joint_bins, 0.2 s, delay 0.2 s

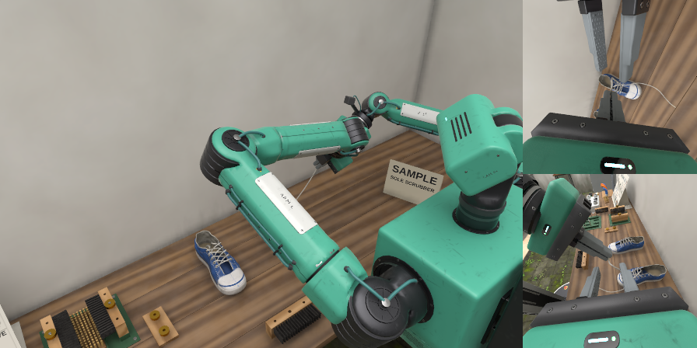R joints 74 54 -63 106 -55 61 -47, 567 -132 356, 0 86 -51, 100 0 1, 37. L joints 115 10 -102 109 -107 78 17, 560 -77 346, 61 -6 -79, -79 -10 -61, 2. Torso joints 637. Base. Camera -200 650 1073, 67 -46 -59, -58 -81 -3

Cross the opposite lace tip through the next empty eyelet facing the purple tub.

127 126 127 129 125 125 130 79 128 128 128 128 128 128 128 0 128 128 128 128
